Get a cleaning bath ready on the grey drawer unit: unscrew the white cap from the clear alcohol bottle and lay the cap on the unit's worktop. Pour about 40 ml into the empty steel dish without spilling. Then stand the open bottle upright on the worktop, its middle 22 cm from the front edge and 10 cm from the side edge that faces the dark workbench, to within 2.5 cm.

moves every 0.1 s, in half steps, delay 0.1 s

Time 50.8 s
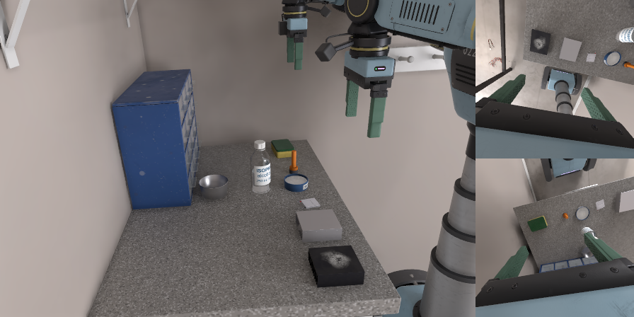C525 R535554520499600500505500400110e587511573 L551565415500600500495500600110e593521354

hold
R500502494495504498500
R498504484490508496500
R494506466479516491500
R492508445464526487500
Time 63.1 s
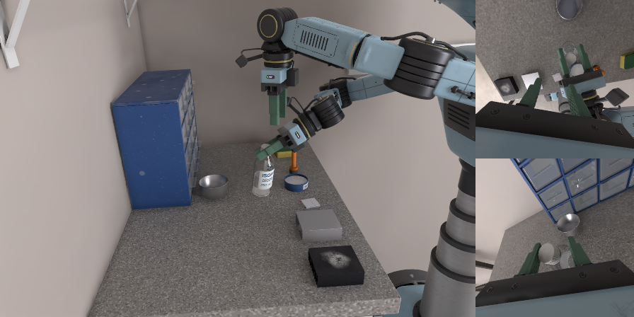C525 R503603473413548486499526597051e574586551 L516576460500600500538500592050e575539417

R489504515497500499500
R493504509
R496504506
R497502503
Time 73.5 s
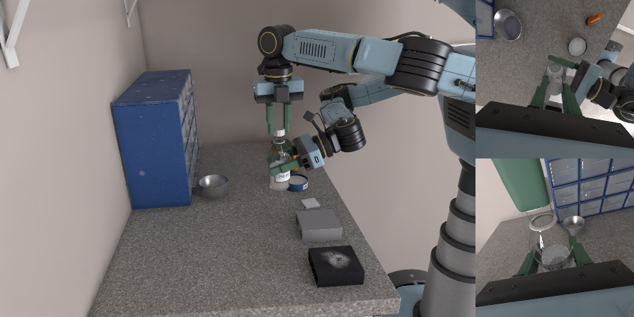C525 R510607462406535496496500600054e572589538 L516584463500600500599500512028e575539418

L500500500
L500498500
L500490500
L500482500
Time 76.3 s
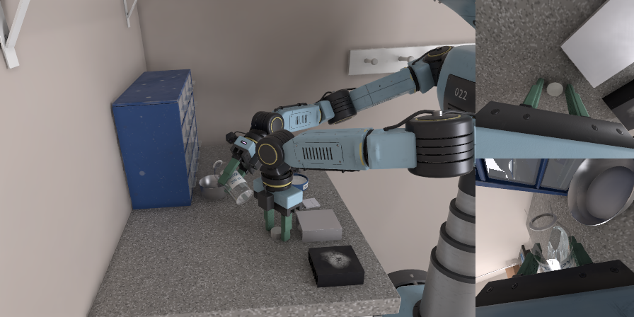C525 R481618456443557441518579559054e572592532 L512635426500600500561500421043e574564387

hold
R501500497492500492500 L500486500
R503502497484500487500 L500470500
R507504495478500483500 L503444497
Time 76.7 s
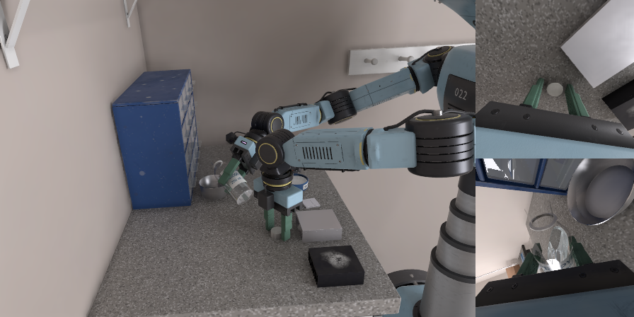C525 R481618456444557440520580557054e572592532 L512634427500600500561500421043e574564387

R507502495475500482500 L511426489
R504498494475500482500 L526420470
R502494495478500483500 L544426449e531446429
R501494497483500485500 L555434434
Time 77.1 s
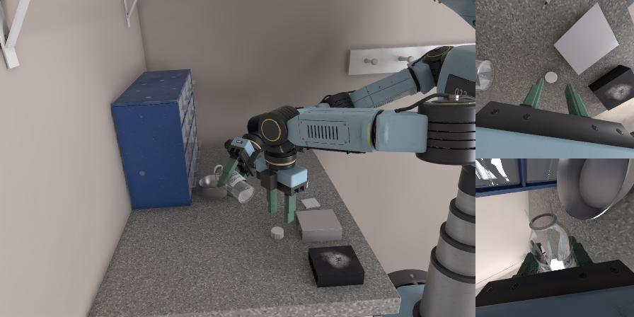C525 R482619455451553430531585542054e573594531 L514619424499600500561500421043e576555380

R502492499486500488500 L560440430
R502492499488500492500 L562444431
R500494500491502495500 L563446428501500497500
R500496500495502498500 L562446429
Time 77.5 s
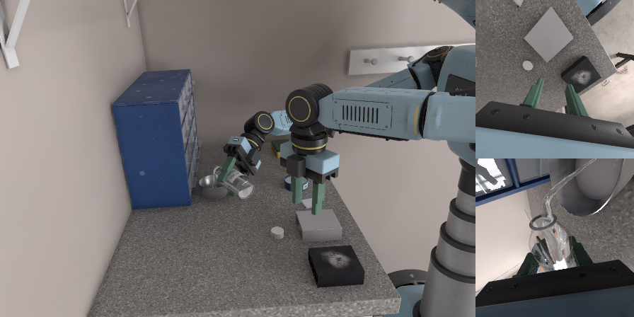C525 R482617455456549425539586533054e573594529 L527605409499600500561500421043e586546362

R500498500497500499500 L560446430
L559448434
L554452441
L538466456
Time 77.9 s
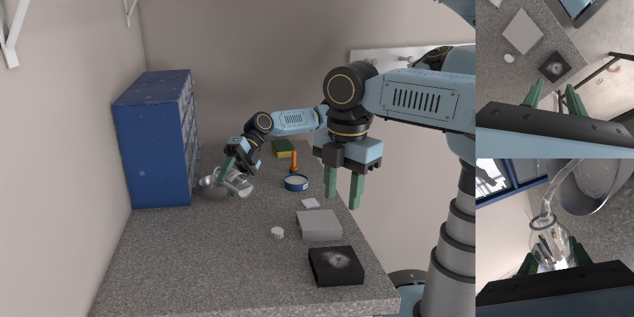C525 R482617455456547423540586530054e573594529 L540593394499600500561501421043e600543348

L523480471
L510492487
L503496497
hold
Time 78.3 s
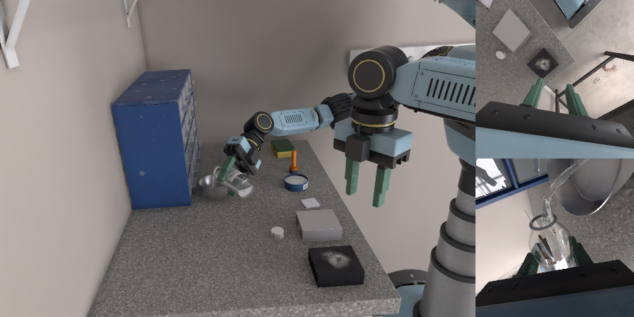C525 R482617455456547423540586530054e573594529 L545588387500600500561500421043e606542343

L500500500
hold
hold
hold
